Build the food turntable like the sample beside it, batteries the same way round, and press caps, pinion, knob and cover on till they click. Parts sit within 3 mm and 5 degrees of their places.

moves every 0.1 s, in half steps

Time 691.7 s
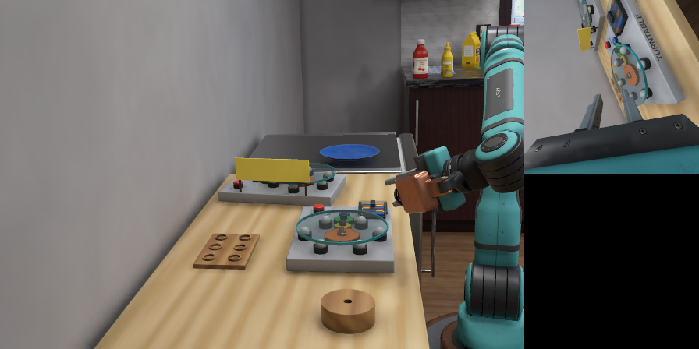C516 R556596538429539559530592475033

R522448508465500459540
R519472505473500468525
R514490504482500479500
R508498501490500488500
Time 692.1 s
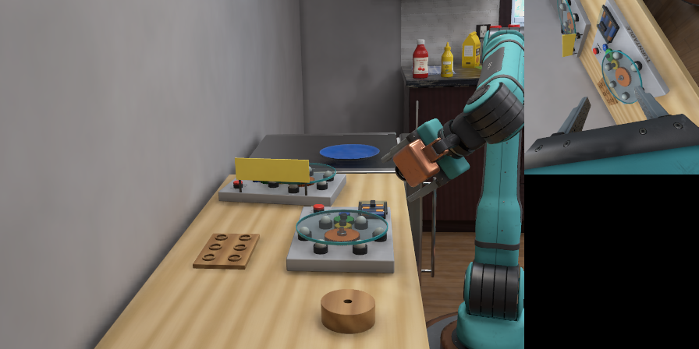C516 R559590539440562550548579461079

hold
R504500502
hold
hold
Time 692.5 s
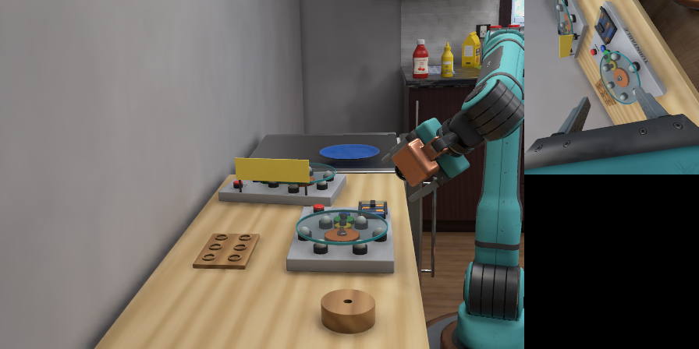C516 R559590540441564549550577459079

hold
hold
hold
hold
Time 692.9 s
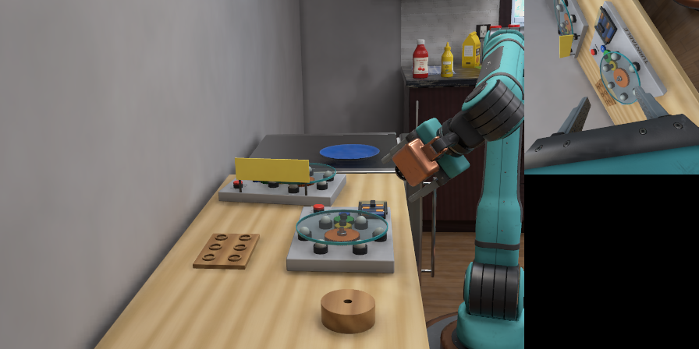C516 R559590540441564549549577459079

done
